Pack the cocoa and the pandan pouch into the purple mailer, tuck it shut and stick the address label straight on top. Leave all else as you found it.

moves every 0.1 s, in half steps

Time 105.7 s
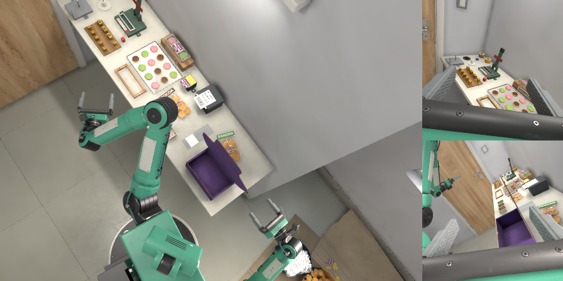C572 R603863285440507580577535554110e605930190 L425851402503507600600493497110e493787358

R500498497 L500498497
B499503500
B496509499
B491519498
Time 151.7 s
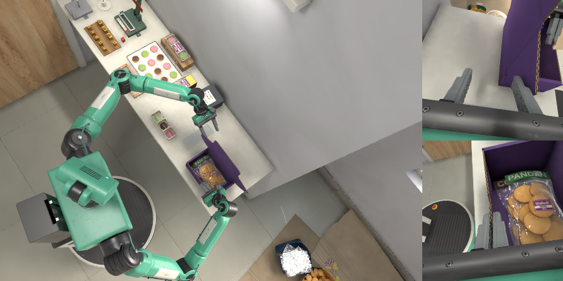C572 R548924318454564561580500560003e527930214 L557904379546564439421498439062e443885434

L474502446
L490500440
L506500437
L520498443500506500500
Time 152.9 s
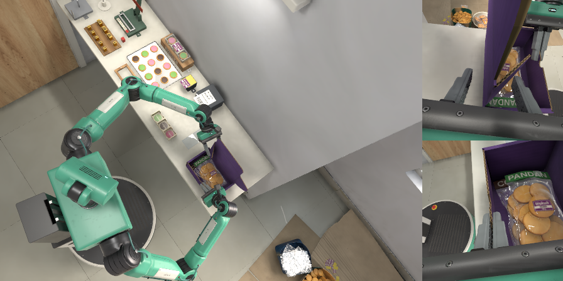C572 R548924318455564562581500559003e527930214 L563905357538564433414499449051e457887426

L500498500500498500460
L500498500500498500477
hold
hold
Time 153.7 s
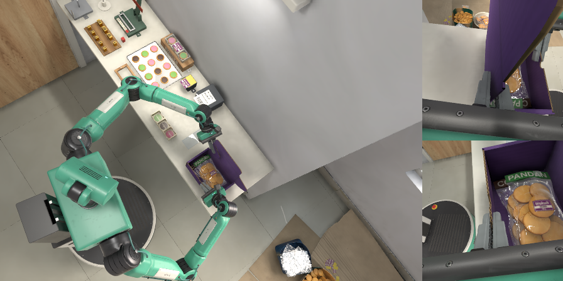C572 R548924318454564562580500559003e527930214 L563904357540564434415499448008e457887426

hold
hold
hold
R497496500
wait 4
R499498499501500499533
hold
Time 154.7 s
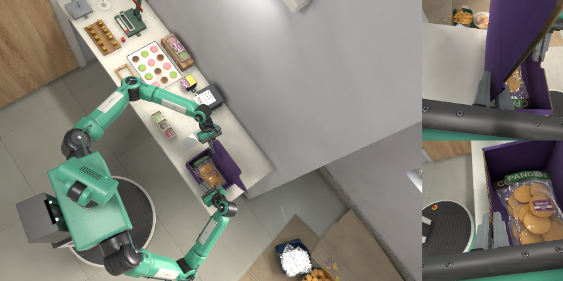C572 R548924318455564562581500559014e527930214 L563904357539564434415499448008e456887426

hold
hold
R499496499
R511482485
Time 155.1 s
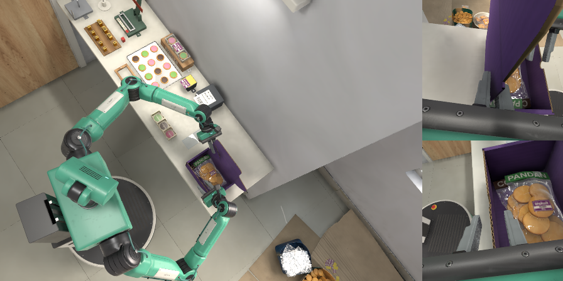C572 R548924318455564562581500559036e527930214 L563904357539564434415499448008e456887426

R526462466500500500526
R548448451
R564442445e534464490
R580444449e544450491
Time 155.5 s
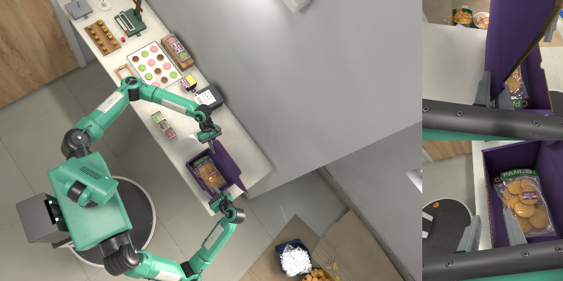C572 R557915309455564562581500559041e532924210 L563904357539564434415499448008e456887426

R589450454499500501500e552434485
R593452458e553424484
R592454459e550424487
R593452461500500500500e548424495
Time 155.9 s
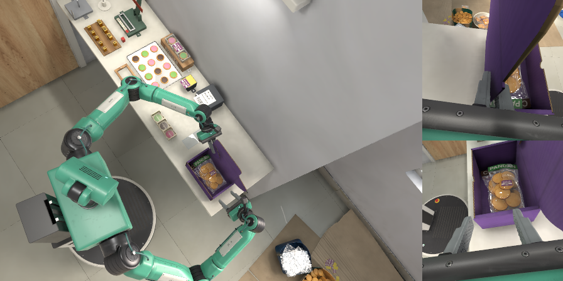C572 R577905300454564561580501559062e542909206 L563904357539564434415499448008e456887426

R593456466e547422505
R597462486e548422528
R601472509e549422553
R594484537e546430583
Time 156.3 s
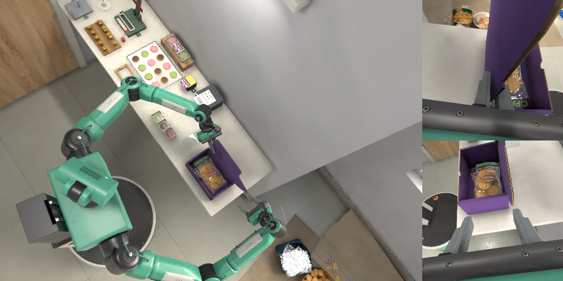C572 R598897296453564561580501560062e552893211 L563904357539564434415499448008e456887426

R586496560499502499500
R556508581
R518516593
R476518582
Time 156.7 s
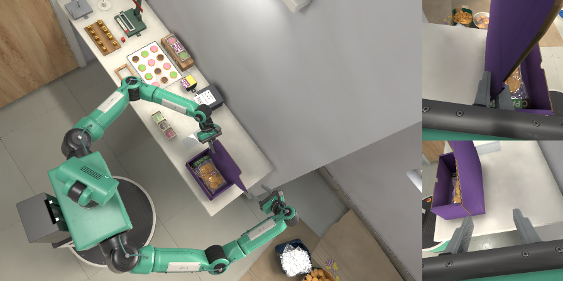C572 R611898311453564561580502560062e558883231 L563904357539564434415498448008e456887426

R446518559
R433514523
R429508494500500500500 L499500499
R432502489
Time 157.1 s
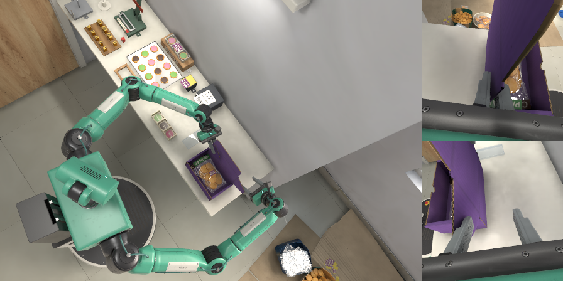C572 R599901318454564561581502559062e555891227 L563904357539564434414498448008e456887426

R434502501
R439502519
R445502533 L503500500500498500506
R459502527507500493500 L498500496507498493500
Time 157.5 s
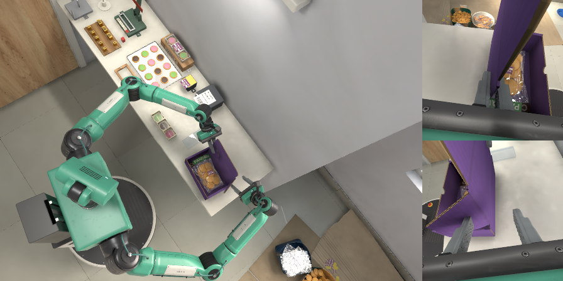C572 R587901320454565561580502560062e553896222 L563904358538564433414498449008e457887426

R472502510513500482500 L493500490513498482500
R480502492519500477500e479534467 L487502485519498477500
R481504488522500474500 L485504484522500474500
R481508488524500471500 L482506484523500469500
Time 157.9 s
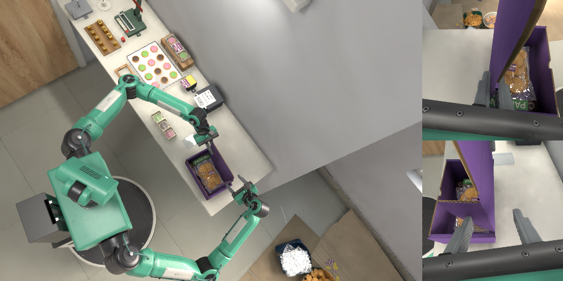C572 R583902320462564567579485559062e549902215 L561905356547565440415514449008e453886429

R481508488524500471500 L482508484524500468500
R481510488523502469500 L482510484524500471500
R481512488523500469500 L485512484524500471500
R484512491522500474500 L487512485522500474500e485508505
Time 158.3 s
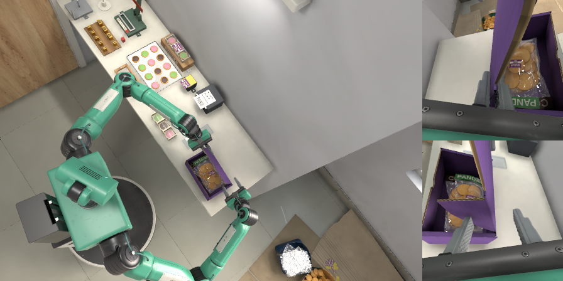C572 R578904317478558578571455554062e542909204 L558906354563561453423544454008e447887431

R488510492519500477500 L490512488519500477500e490508502
R491508495512500484500 L493508490514500485500
hold
hold
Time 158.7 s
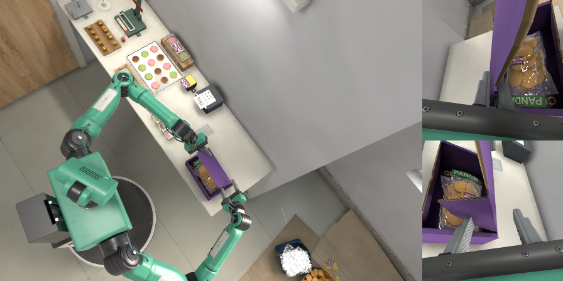C572 R577906316484553583565442549062e537913199 L556907352570558458429557459008e445888432

hold
hold
R499482477497508500500
R502460456492514500500
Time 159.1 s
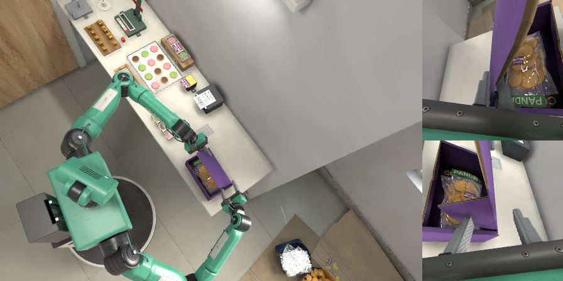C572 R577904313487554583567443548062e537912198 L556907352570558458429557459008e446888432

R505434447487518499500
R507416457486518498500
R509402481486514498500
R509398508484510499500
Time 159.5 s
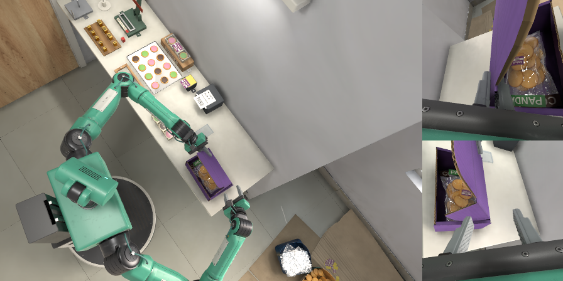C572 R579886306497563578572448546062e542901192 L556907352570558458429557459008e446888432

R499404534487506499500
R482420549489506498500
R460448567
R444472579
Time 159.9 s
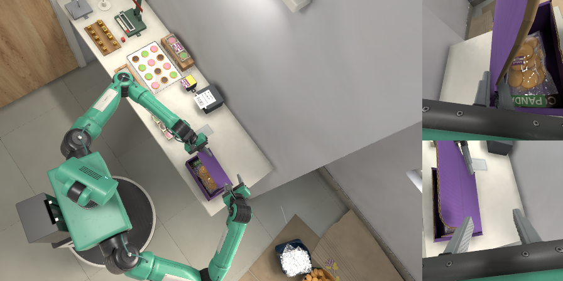C572 R574872318500568573573450546062e551891205 L556907352570558458429557459008e446888432

R434492578e514506570
R435502565
R439516536
R445526509
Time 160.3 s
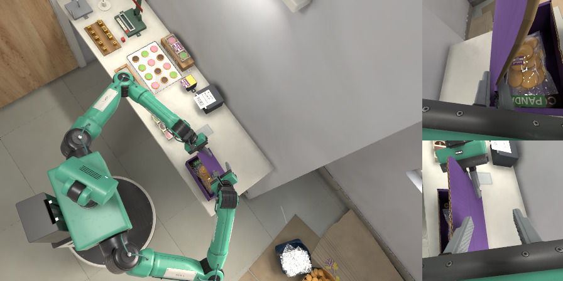C572 R563873329500568573573450546062e553893216 L556907352570558458429557459008e446888432

R452538493
R461546489
R474556490
R487562493 L501494499499500499500
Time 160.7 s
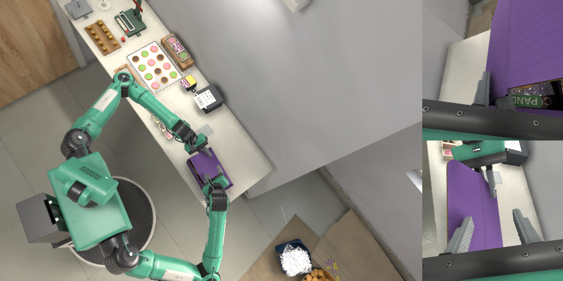C572 R555882327500568574573450546061e550898211 L556908352570559459428557460009e446889431

R504566504 L499494499
R519564512499500499500 L497494497
R526560519
R526552519
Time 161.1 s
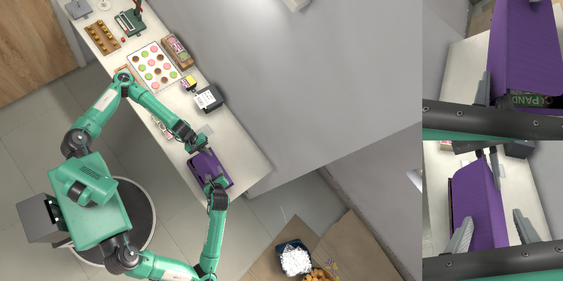C572 R558895330499568573573451547062e547904210 L556908352570558459429557460008e446889431

R516534512
R507512504501500499463
R503502500
hold
